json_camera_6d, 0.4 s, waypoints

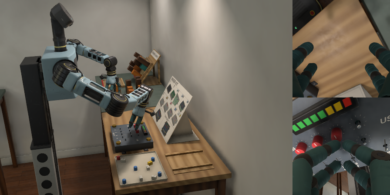R -69 162 1959, -30 88 37, -24 31 -92, 2, tips 18 -8 131, 19 9 131, -19 11 131, -19 -8 131. L -218 -20 2279, 5 94 34, 44 -32 84, 80, tips 19 48 131, 19 -48 131, -19 -47 131, -19 47 131. Base. Camera 902, -4 -94 -34
{"right": {"position": [-0.069, 0.162, 1.959], "rotation": [0.925, 0.363, -0.114, -0.235, 0.309, -0.922], "gripper": 0.002, "thumb": [0.018, -0.008, 0.131], "index": [0.019, 0.009, 0.131], "middle": [-0.019, 0.011, 0.131], "ring": [-0.019, -0.008, 0.131]}, "left": {"position": [-0.218, -0.020, 2.279], "rotation": [-0.898, -0.108, 0.427, 0.438, -0.323, 0.839], "gripper": 0.080, "thumb": [0.019, 0.048, 0.131], "index": [0.019, -0.048, 0.131], "middle": [-0.019, -0.047, 0.131], "ring": [-0.019, 0.047, 0.131]}, "base": [0.000, 0.000, 0.000]}

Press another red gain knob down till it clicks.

{"right": {"position": [-0.070, 0.171, 1.962], "rotation": [0.925, 0.363, -0.114, -0.235, 0.309, -0.922], "gripper": 0.000, "thumb": [0.018, -0.003, 0.130], "index": [0.019, 0.002, 0.130], "middle": [-0.019, 0.004, 0.129], "ring": [-0.019, -0.001, 0.129]}, "left": {"position": [-0.218, -0.020, 2.279], "rotation": [-0.898, -0.108, 0.427, 0.438, -0.324, 0.839], "gripper": 0.080, "thumb": [0.019, 0.048, 0.131], "index": [0.019, -0.048, 0.131], "middle": [-0.019, -0.048, 0.131], "ring": [-0.019, 0.048, 0.131]}, "base": [0.000, 0.000, 0.000]}
